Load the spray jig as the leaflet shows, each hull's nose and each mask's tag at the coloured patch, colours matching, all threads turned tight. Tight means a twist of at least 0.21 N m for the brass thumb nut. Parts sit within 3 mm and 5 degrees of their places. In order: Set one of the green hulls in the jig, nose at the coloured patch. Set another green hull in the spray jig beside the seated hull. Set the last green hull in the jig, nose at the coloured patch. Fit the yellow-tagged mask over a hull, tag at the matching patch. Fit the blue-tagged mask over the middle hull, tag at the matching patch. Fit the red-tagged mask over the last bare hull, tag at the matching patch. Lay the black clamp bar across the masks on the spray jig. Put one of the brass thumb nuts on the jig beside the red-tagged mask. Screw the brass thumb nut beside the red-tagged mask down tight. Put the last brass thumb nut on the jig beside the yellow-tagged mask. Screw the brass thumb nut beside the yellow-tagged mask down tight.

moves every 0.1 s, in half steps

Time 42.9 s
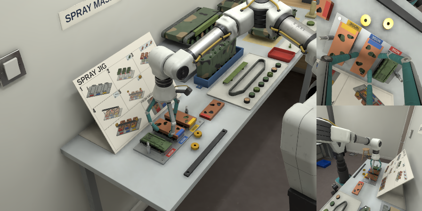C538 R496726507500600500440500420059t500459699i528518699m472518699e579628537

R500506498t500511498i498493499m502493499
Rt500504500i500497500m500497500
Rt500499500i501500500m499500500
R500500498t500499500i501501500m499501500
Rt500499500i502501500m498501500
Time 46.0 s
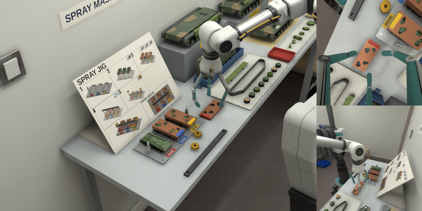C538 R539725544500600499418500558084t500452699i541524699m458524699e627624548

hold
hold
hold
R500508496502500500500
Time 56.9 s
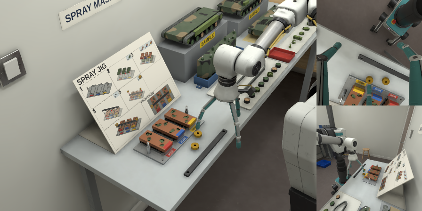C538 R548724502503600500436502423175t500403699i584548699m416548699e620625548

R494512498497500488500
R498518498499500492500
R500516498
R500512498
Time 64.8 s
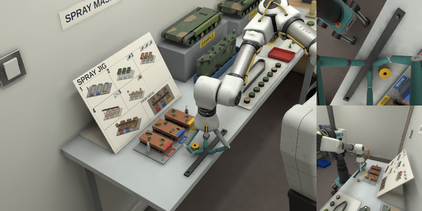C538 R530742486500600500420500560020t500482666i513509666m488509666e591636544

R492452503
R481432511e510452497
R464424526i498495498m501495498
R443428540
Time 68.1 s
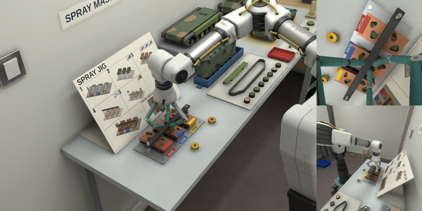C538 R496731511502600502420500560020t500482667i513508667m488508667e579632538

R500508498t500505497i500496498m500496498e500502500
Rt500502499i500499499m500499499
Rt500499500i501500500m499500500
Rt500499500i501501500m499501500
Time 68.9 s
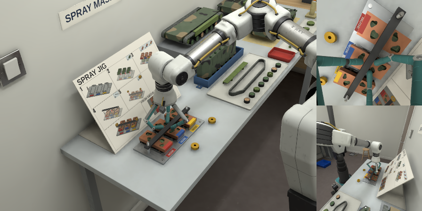C538 R496732511502600502420500560031t500476667i518511667m483511667e578631538

Rt500498501
hold
Rt500501500i501500500m499500500
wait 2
R500488496500496500500
R502480496500490502500
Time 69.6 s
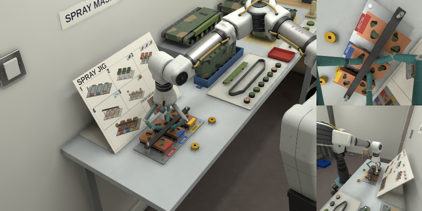C538 R496732511502600502420500560036t500476667i521512667m479512667e578631538

R509472491500474502500
R519474483498454500500t500497500i503501500m497501500
R528482474498426500500t500496500i504502500m496502500e521492509
R536490466498402500500e525498512
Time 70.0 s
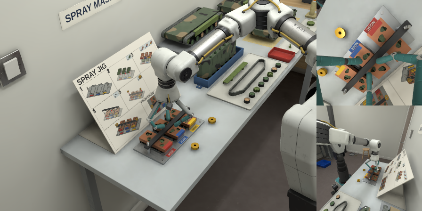C538 R499728509501600501408500539041t500473667i523513667m477513667e581630539

R543496461498386500500e529500514
R545498459498378500500e529504514
R545498459498376500500e525504512
R545498459500374500500e521504509
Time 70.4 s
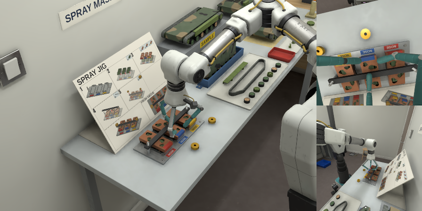C538 R506728502500600500405500470044t500472667i525514667m475514667e586629541

R547498457500374500500e521504509
R547498459500374500500e520500507
R545500459500378498500
R543502461500382498500
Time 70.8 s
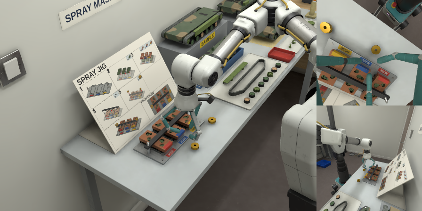C538 R514728496499600500450500413044t500472667i525514667m475514667e589629543

R536514466500400498500
R530524474500420500500
R519530481500448500500
R511526489500472500500
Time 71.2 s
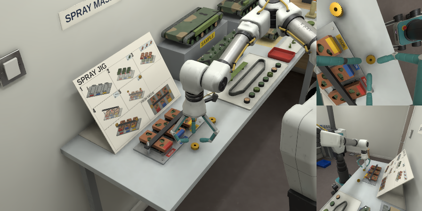C538 R520731491500600500500500400044t500472667i525514667m475514667e590632544

R503516492
R500506496
hold
R500498498500500500500
hold
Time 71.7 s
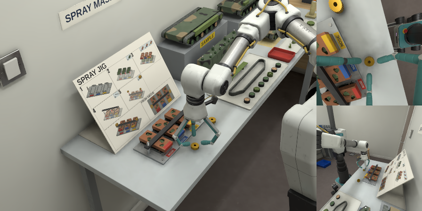C538 R520733491500600500505500400044t500472667i525514667m475514667e590633544

hold
R500510496e500500500
R500520496
R500530496
R500532498t500503500i498499500m502499500
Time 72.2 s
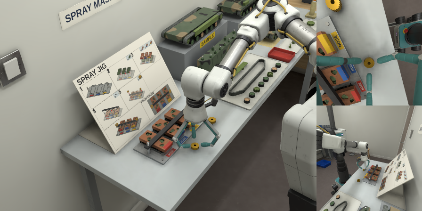C538 R520736490500600500505500400044t500472667i525514667m475514667e589634543

R500528500t500508500i493496500m507496500
R500520498t500511500i490494500m510494500
R500510498t500502499i497498499m503498499
Rt500500501i499500500m501499500
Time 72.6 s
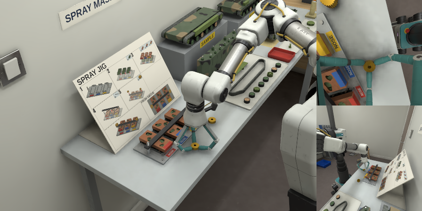C538 R520740491500600500505500400028t500480667i518510667m483510668e589637544

R500502498t500503499i497499499m503498499
Rt500507497i493496497m507496497
Rt500505497
Rt500505497
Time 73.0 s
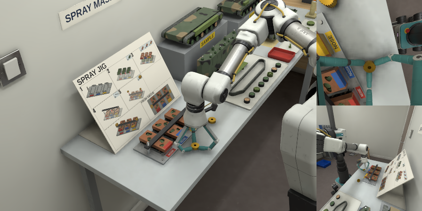C538 R521741491500600500505500400026t500481666i517510667m483510667e589637544

Rt500505498i494496497m507496497
hold
Ri493496497
hold
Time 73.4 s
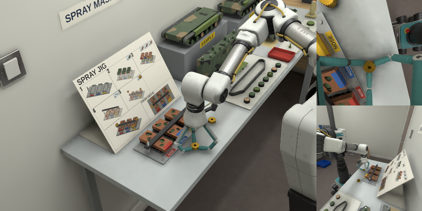C538 R521741491500600500505500400025t500481667i517510666m484509667e589637544

R498492496500498500500t500506498
R496482496500496500500m507496497
R486464495500482500500t500506497
R470442494500464500500i493495497m508496496
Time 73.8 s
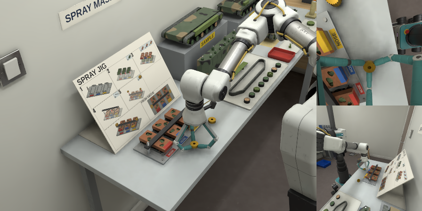C538 R519737490500600499511499401025t500482667i516510666m483509667e589636543

R448430493502436500500
R425428489502410500500i492495496
R409442486500388500500t500507496i491495495m509495495e436474466
R399460485500376500500e428488461
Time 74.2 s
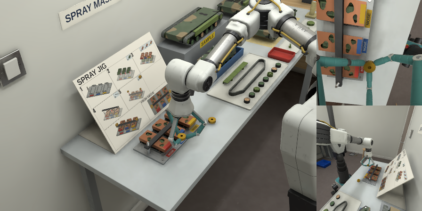C538 R506726489500600500560500420025t500482666i516510666m484510667e581630539

R395478483500370500500t500507497e425508459
R395490483500368500500e421522455
R399496483500374500500e427526455
R407498486500384502500e435522456
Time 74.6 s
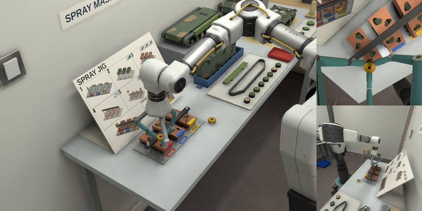C538 R488725486501600500599499484025t500482666i516510666m484510666e568632531

R425498489500406502500e448518462
R446498492502432502500
R468498494502458502500
hold
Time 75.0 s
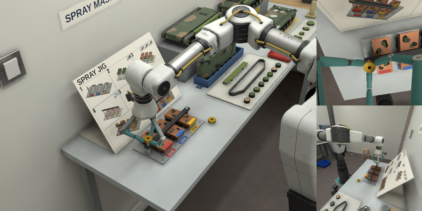C538 R479725485501600500597499523025t500482666i516510666m484510666e560634525

R496498498500492502500
hold
R500498498
hold
R500498496500498500500
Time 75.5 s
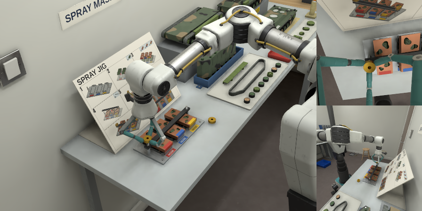C538 R479725485500600500597500525025t500482666i516510666m484510666e560634525

R500498498500486500500
R500500498500472500500
R500502498500464500500
R500506498500464500500
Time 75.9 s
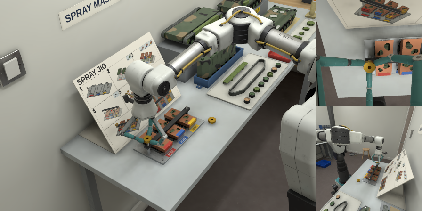C538 R479725485500600500593500537025t500482666i516510666m484510666e560635526

R500506498500476500500
R500506498
R500506498
R500506498
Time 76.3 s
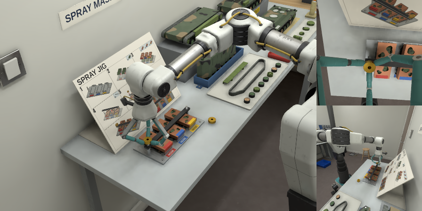C538 R479727485500600500589500546025t500482666i516510666m484510666e560637526

hold
hold
hold
R500504496502550500500t500505498e496496496
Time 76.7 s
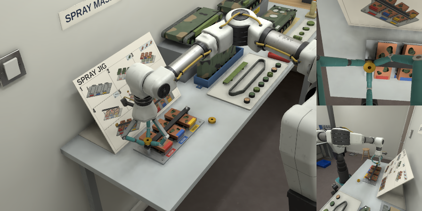C538 R479727485500600500589500546025t500482666i516510666m484510666e560637526

R500510496502600500500
R500510498500636500500i493495496m508496496e494496496
R500506498500646500500t500505498i493496497m507496497e498494498
R500500498500650500500t500504498
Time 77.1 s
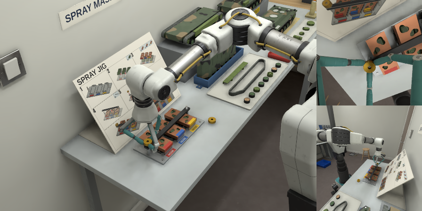C538 R479729485500600500598500481025t500482667i517509666m484510666e560636525

R500500498500652500500i493497497e496490496
R500500496500652500500m506496497
R500500496500650500500e498486496
R500502496500650498500
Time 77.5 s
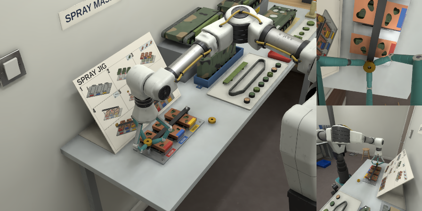C538 R479729485500600500546500411025t500481667i517509666m484510666e559634525

R500500498500652498500e498488496
R500500498500652500500
R500500498500652500500e498486496
R500500498500650500500
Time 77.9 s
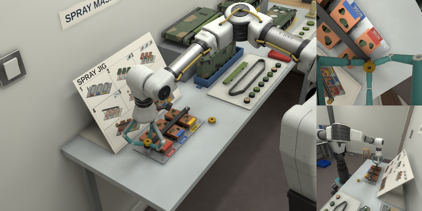C538 R479729485500600500460500409025t500481667i517509666m484509666e559631524

R500500498500652500500e496486494
R500500498500652500500e496486494
R500500498500652500500e497480492
R500500498500652500500
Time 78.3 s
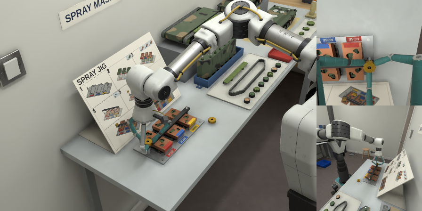C538 R479729485500600500403500475025t500481667i516509666m484510666e559628523

R500500498500650500500e495480490
R500500498500650500500
R500500498500652500500e495476488
R500500498500652500500
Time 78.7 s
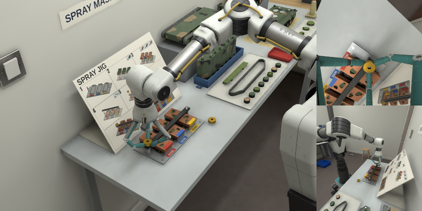C538 R479729485500600500420500560025t500481667i516509666m484510666e558624521

R500500498500652500500e493476485
R500500498500652500500
R500500498500634500500t500503499i495498498m504497498e495476486
R500500498500552500500t500501500i498499500m502499500
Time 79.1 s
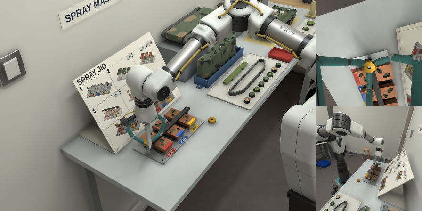C538 R479729485500600500495500600025t500481667i516509666m484509666e557620518

R500500498500456500500t500499500i501500500m500501500
R502500498500386500500t500499500i501501500m499501500e503528514
R500500498500358500500t500498500i502501500m499501500
R500498496500350500500t500498500i502501500m498501500e507526515
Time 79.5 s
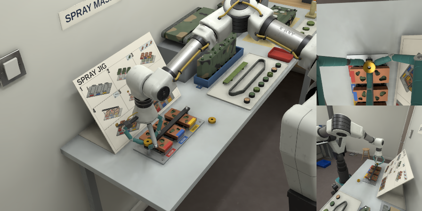C538 R479729485500600500454500589029t500479667i518511667m482510667e557622520

R500496498500348500500t500495500i504502500m496502500
R500496498500348500500m496502500e503524510
R500498498500350500500i503501501m497502501
R498496498500350502500t500499500m498501501e505520510
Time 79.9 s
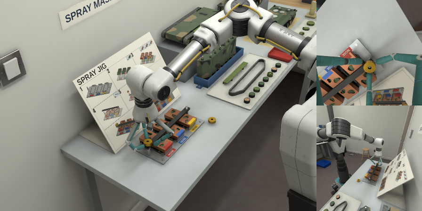C538 R479729485500600500402500519038t500474667i522513667m478513667e558627522

R500496498500348500500
R500498498500348500500e502520506
R500498498500348500500i500501500
R500498498500350500500e502522506
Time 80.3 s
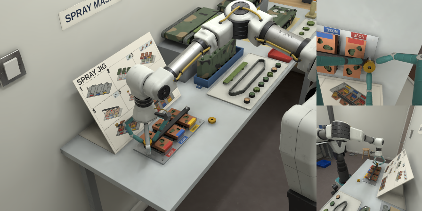C538 R479729485500600500424500435039t500474667i523513668m477513668e559630524

R500498496500350500500
R500496496502350500500e502518504
R500498498502348500500e500514502
R500498498500348500500
